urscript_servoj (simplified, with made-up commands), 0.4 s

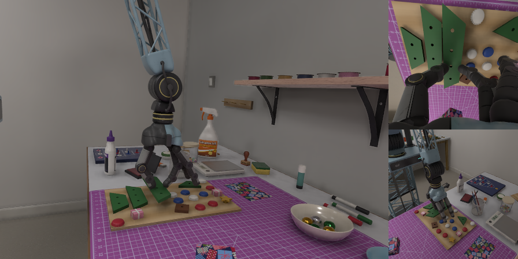R joints 4 37 -1 124 1 20 -1, 586 -42 76, 0 0 -100, 100 -7 0, 21, tips 0 -22 176, 30 107 170, 0 21 178, -30 107 170. Torso joints 520. Camera 329 -695 344, 48 86 -15, 88 -48 7
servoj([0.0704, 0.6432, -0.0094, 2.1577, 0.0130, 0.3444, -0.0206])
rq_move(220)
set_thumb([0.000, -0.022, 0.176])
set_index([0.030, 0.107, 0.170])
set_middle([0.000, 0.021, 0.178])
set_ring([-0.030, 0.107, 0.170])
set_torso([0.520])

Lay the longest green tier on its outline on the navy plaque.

servoj([-0.0439, 0.5097, -0.0224, 2.1438, 0.0215, 0.4946, 0.0741])
rq_move(246)
set_thumb([0.000, -0.013, 0.172])
set_index([0.030, 0.098, 0.175])
set_middle([0.000, 0.006, 0.172])
set_ring([-0.030, 0.098, 0.175])
